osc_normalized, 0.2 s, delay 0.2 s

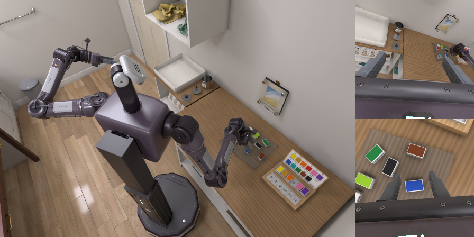R 378 -498 79, -3 -53 -85, -100 4 1, 54. L 371 368 542, 57 -66 -48, -56 -75 36, 110. Base. Camera -377 -484 1260, 53 34 -78, 41 -90 -11

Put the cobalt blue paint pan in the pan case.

[0.004, 0.003, -0.001, 0.000, 0.000, 0.000, 0.02, 0.000, 0.000, 0.000, 0.000, 0.000, 0.000, -1.00, 0.000, 0.000, 0.000]
